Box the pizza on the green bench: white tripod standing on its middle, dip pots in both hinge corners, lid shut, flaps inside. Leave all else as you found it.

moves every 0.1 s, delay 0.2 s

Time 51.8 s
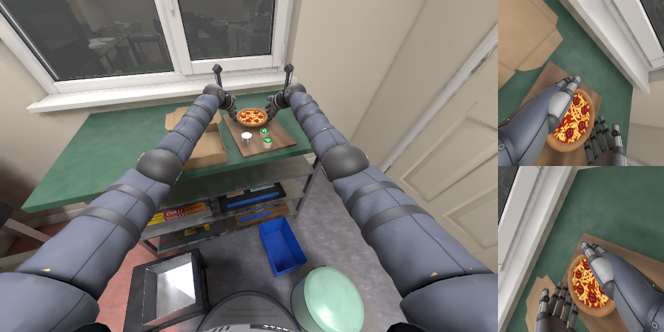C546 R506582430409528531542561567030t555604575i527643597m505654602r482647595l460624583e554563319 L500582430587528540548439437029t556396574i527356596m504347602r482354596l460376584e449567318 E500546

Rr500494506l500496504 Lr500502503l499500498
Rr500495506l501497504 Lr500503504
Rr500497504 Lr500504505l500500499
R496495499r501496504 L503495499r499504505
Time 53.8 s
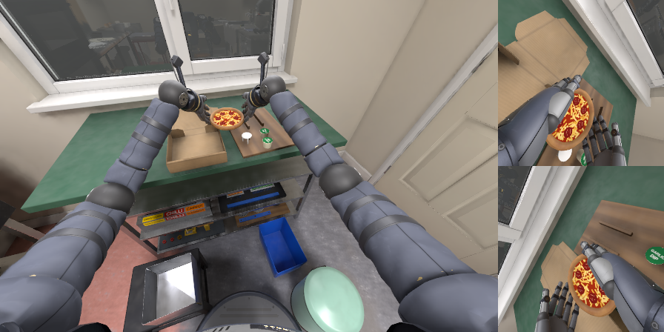C546 R475570402406528519532561572029t555604575i527643597m505654602r482645597l460624584e555577316 L470569401581528552557439444029t556396574i527356596m504347602r482359601l461379588e413586305 E500546

R465499470500495501500l499502496e492505498 L471500470500497499500r500501502e470508477
R466499471500495502500l499502495e497499500 L472500471500497499500r500500501l500499498e472507476
R468498472500495502500l499502496e497497501 L473499472500497499500r500499500l499499497
R471499475499495501500l499502495e499495501 L476499475500497499500r500501501l499499497
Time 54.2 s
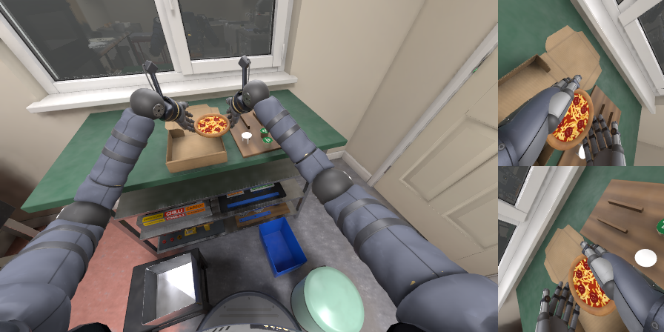C546 R462570391405528514528561574029t555604575i527643597m505654602r482647596l460626582e552579315 L458569390578528556559439447029t556396574i527356596m504347602r482358601l461379588e401589295 E500546

R475499479499496501500l499502495e498492503 L480500479500498499500r500500499l499498496
R481499484500497501500l499502494e500493502 L486500484500499499500r500500499l499497495
R487499488r501496504l499502494e501496501 L491500489l499497496
R492499492r501496505l499502495e501497501 L496500494501500499500r500499498
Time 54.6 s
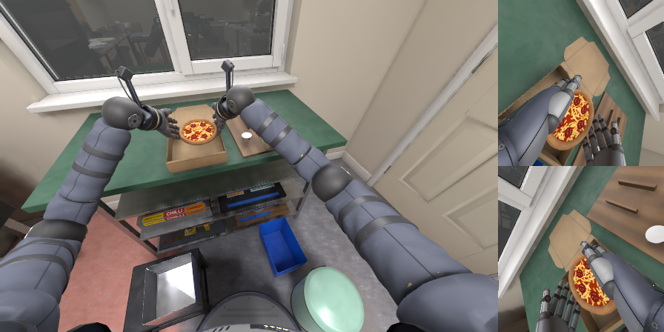C546 R452570382404528509525561575029t555604575i527643597m505654602r482647594l459627579e551576316 L448569381576528559562439450029t556396574i527356596m504347602r482357600l460379588e393590287 E500546

Rr501495506l500499500 Lr500499497l500498497
Rl501498504 L501499499
Rr501494507l501497504 Lr501499497
R498499499500499501500 Lr501499497l500498498
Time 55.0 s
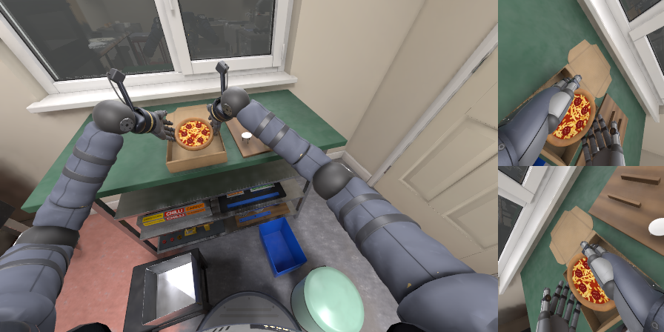C546 R451570380404528509524561575029t555604575i527643597m505654602r482646595l459626581e551575316 L446569379575527560562439450029t556396574i527356596m504347602r482356599l460379587e391591285 E500546

Rr501495506l501498502 Lr500499497
Rl501497504 Lr500499497l499498497
Lr500500497l499498497
Rl500497503 Lr500499496
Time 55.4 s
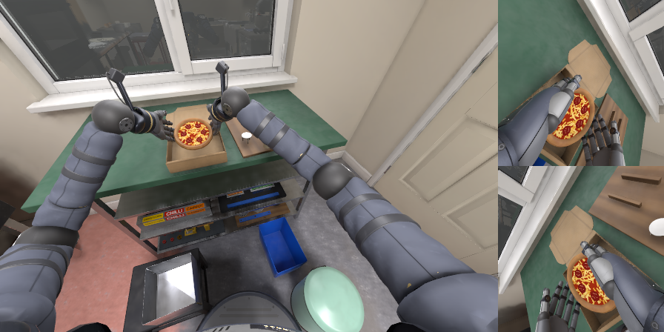C546 R451570381404528508524561575029t555604575i527643597m505654602r483645598l460624584e551575316 L446569379575528560562439450029t556396574i527356596m504347602r483355597l460377586e391591285 E500546

Rl500497503 Lr500501498l500500499
Rr500497503 L502500500r499500500
Lr500499501l501500500
R499501499r500497502 L502502500500500499500l501501501
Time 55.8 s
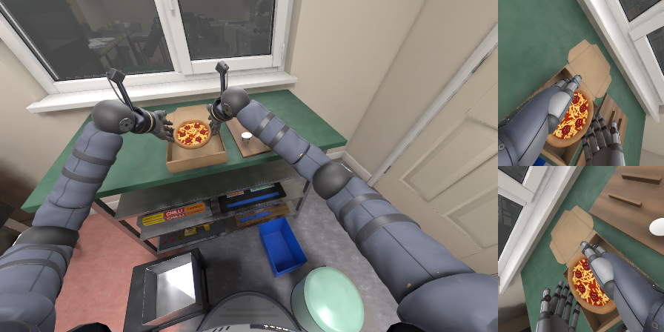C546 R451570381404528508524561575029t555604575i527643597m505654602r483643600l460622585e551575316 L446569379575528560562439450029t556396574i527356596m504347602r482355595l460376585e391591285 E500546

R499507499499499501500r500498501l500498503 L502508500499500499500r500501502l501500500
R499513499498499501500r500499500 L502514500l501501500
R498517499498500500500r499500500l500498502 L502517501499501499500l500501500
R498519499498500500500l500498502 L502519501498501498500l500500499
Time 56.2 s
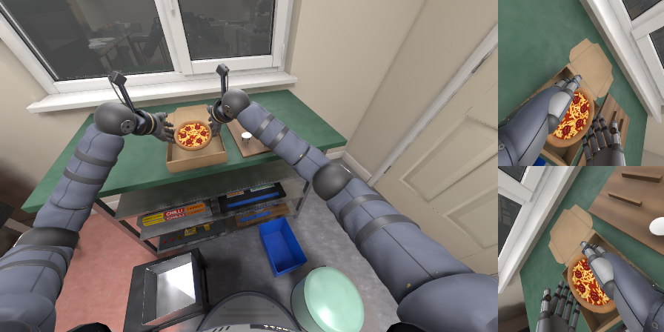C546 R451573381404528507523562575029t555604575i527643597m505654602r483642600l460623586e551577316 L446573379575528559562438451029t556396574i527356596m504347602r482355597l460377585e391592284 E500546

R498519500r500501500 L502519500l500500499
R499517500498500501500l501498502 L502518500499500499500l500499498
R499515499498500500500l501498502 L502514500499500499500l499499497
R498511499499499499500 L502511500498500500500l499498496
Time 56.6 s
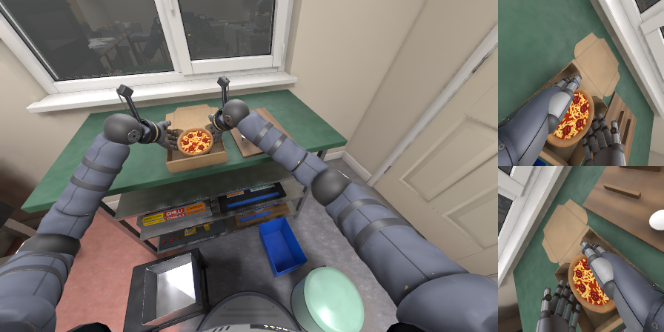C546 R451582381404529507524564573029t555604575i527643597m505654602r482644598l460623585e551580314 L446582379576529558561436453029t556396574i527356596m504347602r482355597l460377585e391595281 E500546

R498506499500499497500 L502507500498500502500l499498495
R498504499501500495500l501498502 L502504500498500505500l499498495
R498505499503500491500r500500499l501498502e497489504 L502505501498500509500l499498495
R498506499504500488500l500499501e498481507 L502507501497500512500l500498496
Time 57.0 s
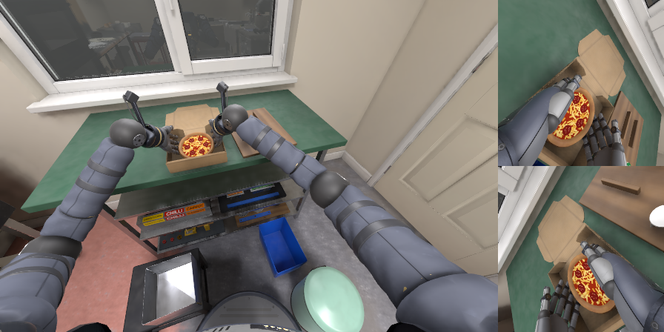C546 R450585381406533506527562573029t555604575i527643597m505654602r483643599l460622586e550580314 L447585379575534557563437454029t556396574i527356596m504347602r482355597l460376584e392595281 E500546

R498507500504500487500r499501498l500501500e497477508 L502507500496500514500l500499499
R498507500503500487500r499502499l500499501e496476507 L502507500496500513500r500500501
R498506499503500488500l500501499e494477506 L502506501496500511500l500500499
R499505499503500491500e496482504 L502505501497500509500l500501500
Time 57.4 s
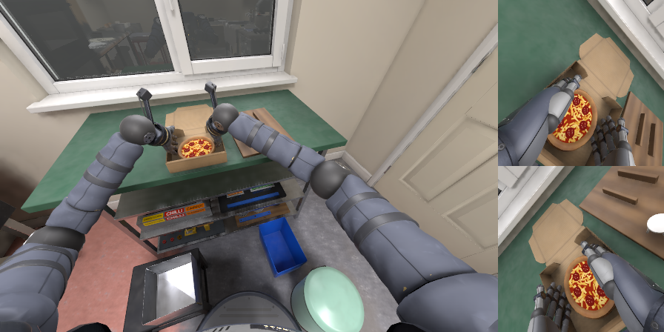C546 R449588381414550509538552577029t555604575i527643597m505654602r483644598l460621587e549571317 L447588380567550555574448457029t556396574i527356596m504347602r482355597l460375583e393592286 E500546

R500504500502500494500r500500499e497486503 L502504500498500507500r500499499l500502502
R500503500501500496500r500501498l500501499e498490502 L501502500499500504500r500498498
hold
Rr500501498 L500500500
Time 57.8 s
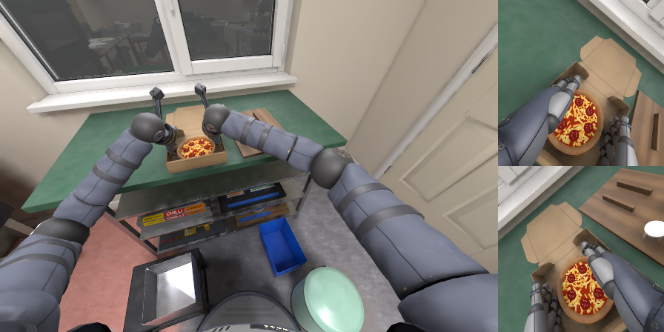C546 R449591380420559510543545578029t555604575i527643597m505654602r482644599l460622586e547565319 L448591380561559553579455459029t556396574i527356596m504347602r482354597l460377584e395591289 E500546

hold
Rr500502497
R500497500r500502497 L500497499
R500490500e501489502 L500489499
